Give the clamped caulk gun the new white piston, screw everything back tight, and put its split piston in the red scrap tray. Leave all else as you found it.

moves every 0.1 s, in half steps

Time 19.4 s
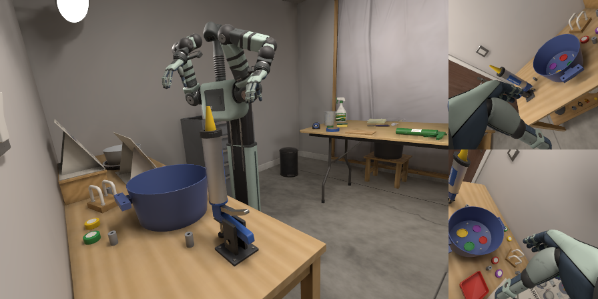C514 R450485505500600499439499421081t513490603i518589604m503590605r489590602e444434589 L531507480500600500562500579081t513510603i518411604m503410605r489410602e512432539

R500498504 L500498504
B501502501
B504507504
R500500502 B509515507
B513523511
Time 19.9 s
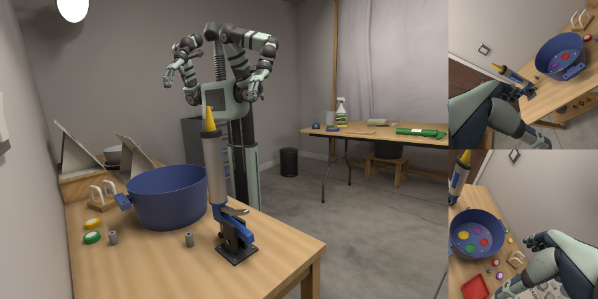C514 R453484501500600499440499420081t513490603i518589604m503590605r489590602e446434585 L534507478500600500560500580081t513510603i518411604m503410605r489410602e514432536

B517530515
B521536519
B524542522
B527547524
B529552526
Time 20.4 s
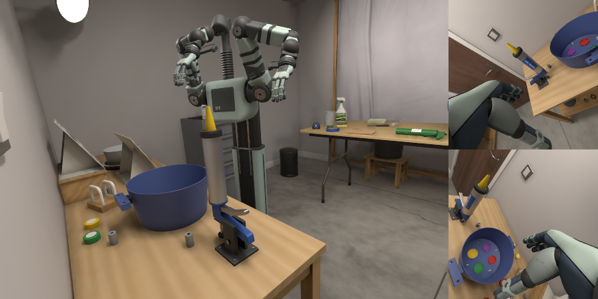C514 R471485473500600499447499415081t513490603i518589604m503590605r489590602e457434559 L555507456500600500554500584081t513510603i518411604m503410605r489410602e528432515

B531556528
B533558530
B535561531
B534561531
B534562531
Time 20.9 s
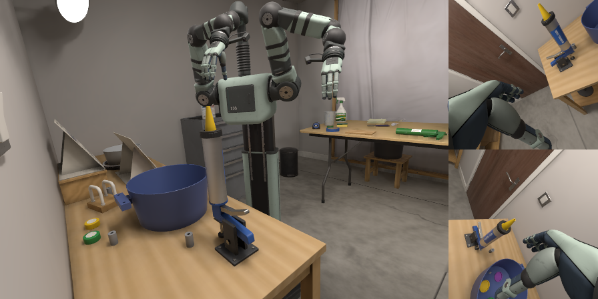C514 R503485436500600500457500410081t513490603i518589604m503590605r489590602e478434521 L587507429500600500544500590081t513510603i518411604m503410605r489410602e553432485

B534561531
B533559530
B531556529
B529552526
L494496506 B528549525
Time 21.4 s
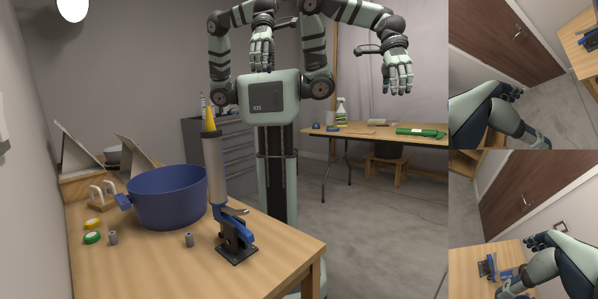C514 R536485406500600500467499406081t513490603i518589604m503590605r489590602e502434486 L621507407500600500534500594081t513510603i518411604m503410605r489410602e581432459

B525543522
B521536519
B517531516
B514524512
B510517508
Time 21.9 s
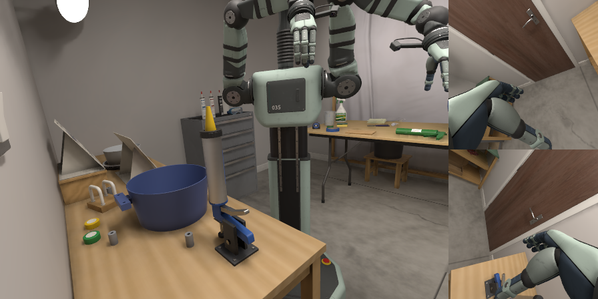C514 R556485390500600500473499404081t513490603i518589604m503590605r489590602e518434467 L640507396500600500528500596081t513510603i518411604m503410605r489410602e599432445

B506510505
hold
hold
hold
hold
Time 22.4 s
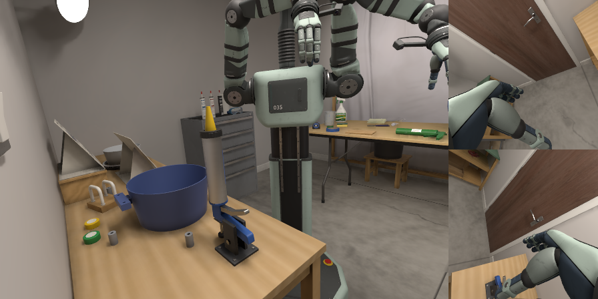C514 R557484389500600499473499404081t513490603i518589604m503590605r489590602e521434464 L641507396500600500528500596081t513510603i518411604m503410605r489410602e601432443

hold
hold
hold
hold
hold
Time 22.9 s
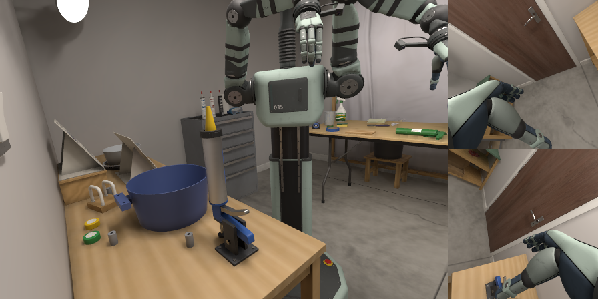C514 R557485388500600499473499404081t513490603i518589604m503590605r489590602e521434464 L642507396500600500528500596081t513510603i518411604m503410605r489410602e602432443

hold
R453502511498500494500
R405504518497500488500
R379504523497500484500
R379506525497500484500
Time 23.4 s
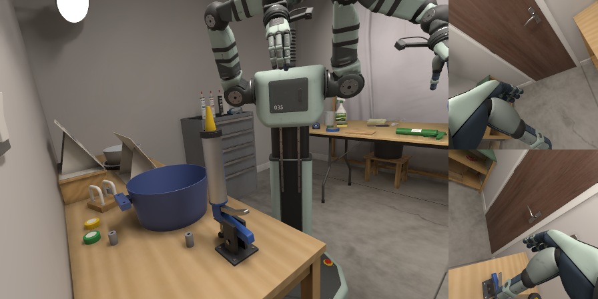C514 R538485391509600497473500404081t513490603i518589604m503590605r489590602e501433468 L642507396500600500528500596081t513510603i518411604m503410605r489410602e602432443

R385506525495500484500
R391504522495500486500
R391504522497500486500e392542544
R391504522497500486500e400550544
R387506521497500484500
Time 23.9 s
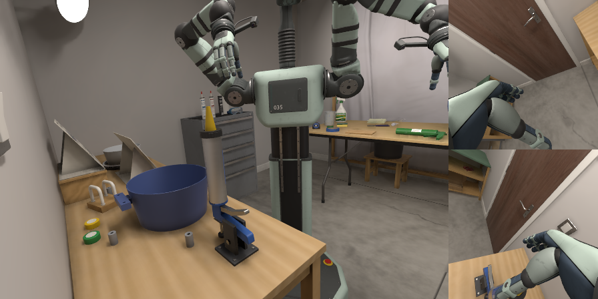C514 R508487397522597493473500404081t513490603i518589604m503590605r489590602e471443480 L642507396500600500528500596081t513510603i518411604m503410605r489410602e602432443

R387504521497500484500
R389504522495500486500
R389504522495500486500
R391506520497500486500
R391512520497502484500
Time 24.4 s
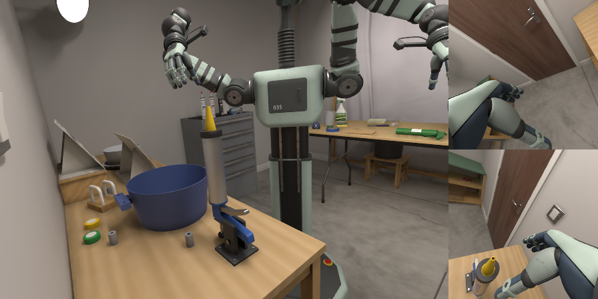C514 R478489402536593490473500404081t513490603i518589604m503590605r489590602e454458493 L641507396500600500528500596081t513510603i518411604m503410605r489410602e602432443

R399532518495502482500
R411554517493500478500
R439582512492500470500
R468602508490500467500
R496610502490500469500
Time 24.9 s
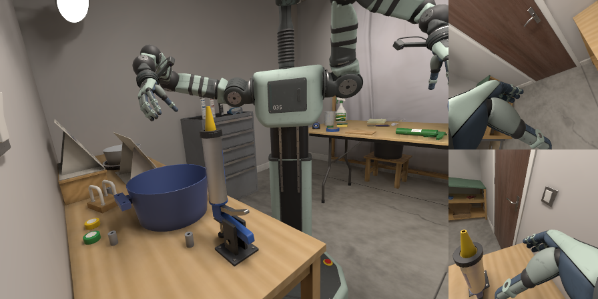C514 R461509404558580484473500404081t513490603i518589604m503590605r489590602e444480503 L641507396500600500528500596081t513510603i518411604m503410605r489410602e602432443

R512610499490500471500
R518612499492500470500
R516604501492502472500
R512566501495502482500
hold
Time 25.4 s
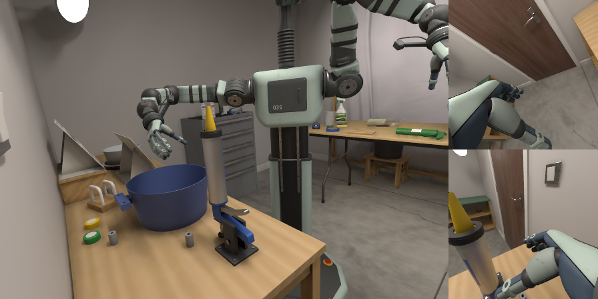C514 R464532404574564479473500404081t513490603i518589604m503590605r489590602e442495508 L641507396500600500528500596081t513510603i518411604m503410605r489410602e602432443

hold
hold
hold
hold
R502496502
R504496502
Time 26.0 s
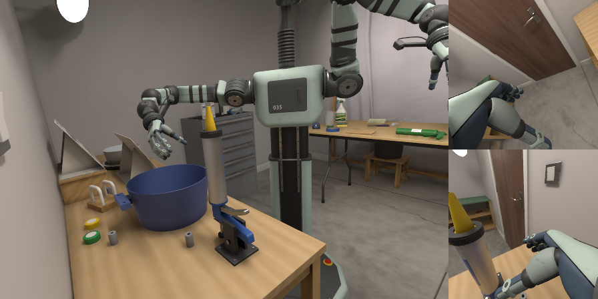C514 R465532404574565479473500404081t513490603i518589604m503590605r489590602e442495508 L641507396500600500528500596081t513510603i518411604m503410605r489410602e602432443

hold
hold
hold
L502502502500502500500
L500504500504508496500
L498510500509520489500
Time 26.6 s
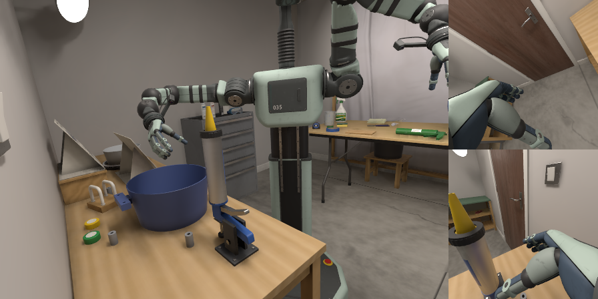C514 R465532404574565479473500404081t513490603i518589604m503590605r489590602e442495508 L641508396503600502532497595081t513510603i518411604m503410605r489410602e602432442

L496518498515534483500e499506486
L492526496523550479500e501508484
L490530493527564474500e499512478
L487530489530578472500e496516470
L483530483534592470500e494518466
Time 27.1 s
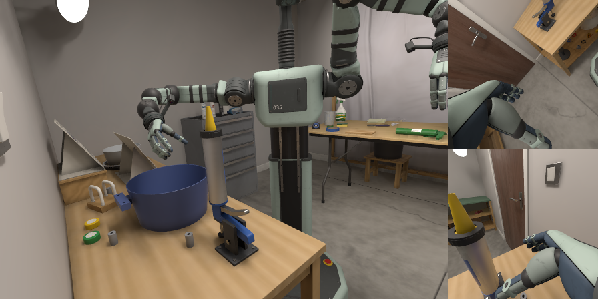C514 R465532403573565479473500404081t513490603i518589604m503590605r489590602e442495508 L639515394532594515574466558081t513510603i518411604m503410605r489410602e601435437

L479530477536602472500e494522464
L472528470537610478500e494524464
L462526460537618482500e494528462
L449522453537622488500e492528462
L437518448538622494500e490530463
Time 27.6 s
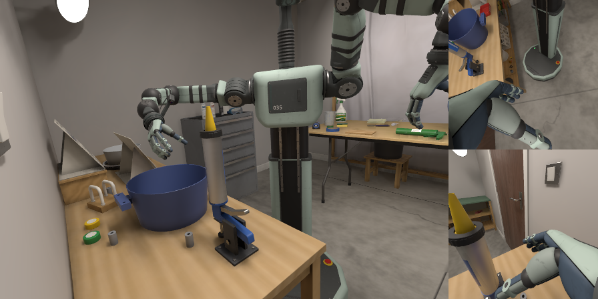C514 R465532403573565479473500404081t513490603i518589604m503590605r489590602e442495508 L628521382556582495572448454081t513510603i518411604m503410605r489410602e599441428

L423514446538622502500e490534463
L411512449539618508500e492534464
L405506455539610512500e492534468
L402500466537602516500e490534471
L398494476535594518500e490534473
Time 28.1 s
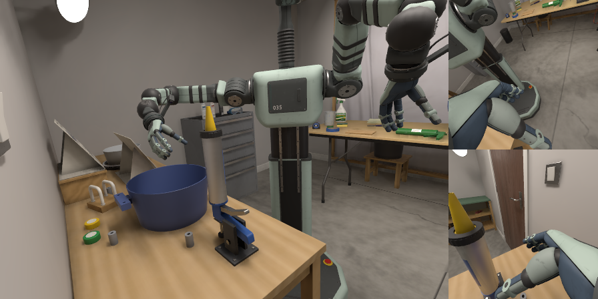C514 R465532403574565479473500404081t513490603i518589604m503590605r489590602e442495508 L602524370532592478492479402081t513510603i518411604m503410605r489410602e597450419

L405488483533584520500e491532477
L413484491531574520500e493528478
L426482498529562520500e495526480
L440480501525552519500e495524482
L452480505521542515500e495522486
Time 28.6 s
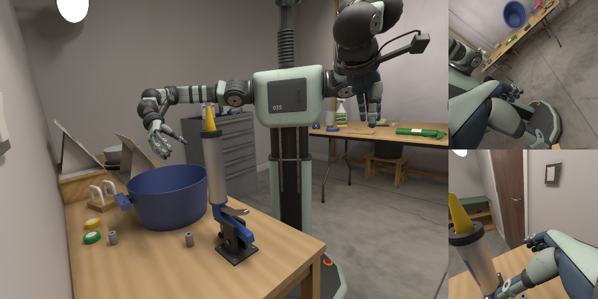C514 R465532403574565479473500404081t513490603i518589604m503590605r489590602e442495508 L580519368506600493439498421081t513510603i518411604m503410605r489410602e595456414

L464484506517532513500e495518488
L478488505511520509500e498512492
L490492503506510506500e498510494
Le498508496
hold
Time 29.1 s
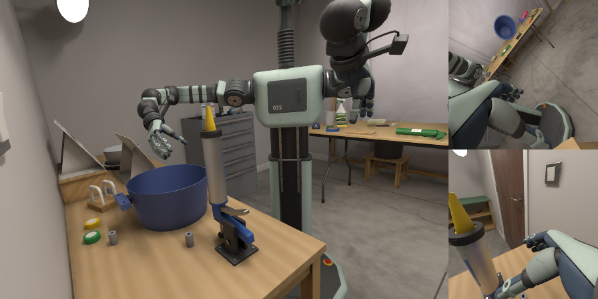C514 R465532403574565479473500404081t513490603i518589604m503590605r489590602e442495508 L575517369500600500429500430081t513510603i518411604m503410605r489410602e594458413

hold
hold
hold
L504500504
L506498506
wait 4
Lr500502500
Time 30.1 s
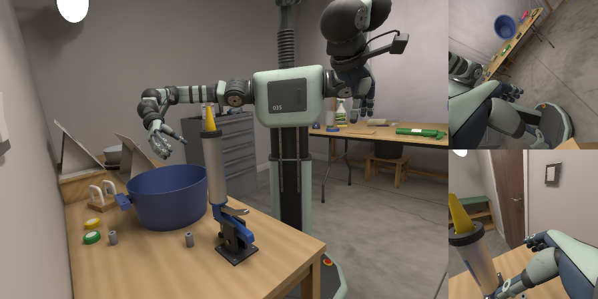C514 R465532403574565479473500404081t513490603i518589604m503590605r489590602e442495508 L575517370500600500429500430081t513510603i518411604m503410605r489410602e594458413

Li501500500m501500500r500521501
Li502500500r501546487
Lm502500500r502550465
Lr502532455
hold
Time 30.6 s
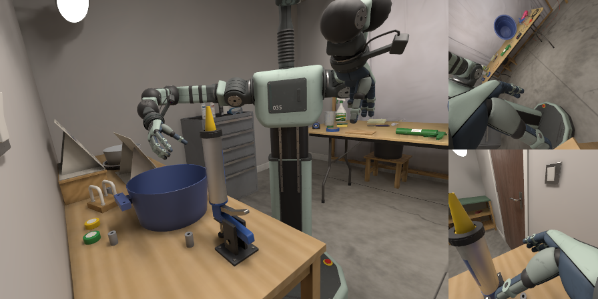C514 R465532403574565479473500404081t513490603i518589604m503590605r489590602e442495508 L575517370500600500429500430081t513510603i520411604m505411605r491466563e594458413

hold
Lr500500496
R512498499
R546500491
R577504484
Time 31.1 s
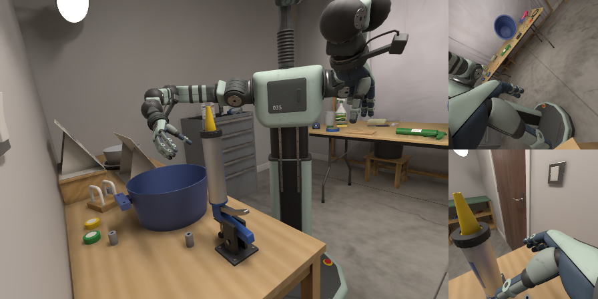C514 R471532402574565479473500404081t513490603i518589604m503590605r489590602e442494507 L575517370500600500429500430081t513511603i520411604m505411605r492466556e594458413

R585504481
R579502483
R565502486
R552502491
R540500492
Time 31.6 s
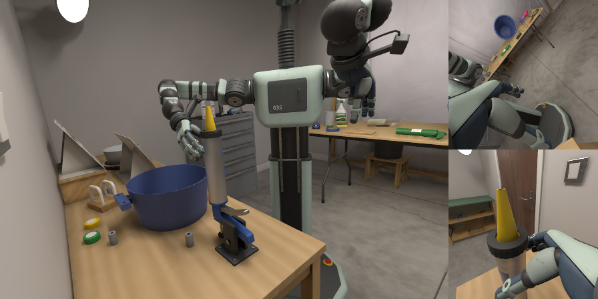C514 R488533397573565479473500404081t513490603i518589604m503590605r489590602e442489500 L575517369500600500429500430081t513511603i520411604m505411605r492466556e594458413

R532500494
R520500499
L504500502
hold
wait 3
Rt500503501i500497501m500496500r500496500
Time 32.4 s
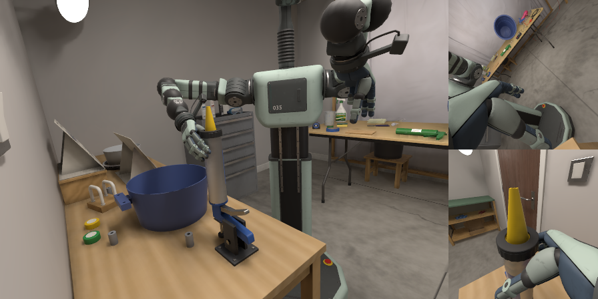C514 R491534397574565479473500404081t513490603i518589604m503589605r489590602e442487497 L575517369500600500429500430081t513511603i520411604m505411605r492466556e594458413

Rt500505501i500495501m500495500r500495500
Rm500495500r500495500
Rt500505500i500495500m500495500r500495500
Rt500505500i500495500m500495500r500495500
Rt500505500i500495500m500495500r500495500
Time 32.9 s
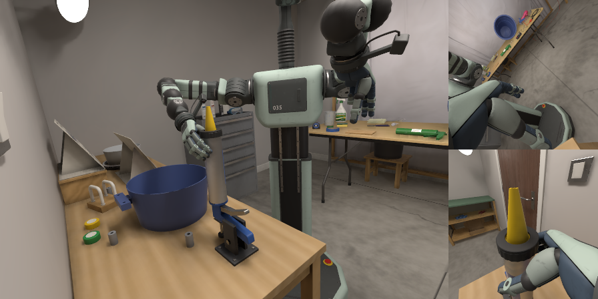C514 R491534397573565479473500404070t513498604i518580605m503581605r490581602e442487497 L575517369500600500429500430081t513511603i520411604m505411605r492466556e594458413

Rt500506500i500495500m500495500r500495500
Rt500506500i500495500m500495500r500495500
Rt500505500i500495500m500495500r500495500
Rt500505500i500495500m500495500r500495500
Rt500505500i500495500m500495500r500495500
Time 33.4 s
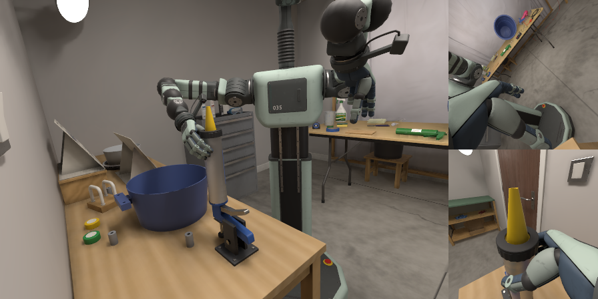C514 R491534397573565479473500404055t513506604i518573605m503574605r490573602e442487497 L575517369500600500429500430081t513511603i520411604m505411605r492466556e594458413

Rt500505500i500501500m500498500r500495500
Rt500505500i500501500m500501500r500495500
Rt500505500m500501500r500495500
Rt500504500r499500500
Rt500499500
Rt501513499i500492500m500496500r500498500
Rt502526494i500484499m500491499r501496500
Rt503534489i499479497m500488498r501494499
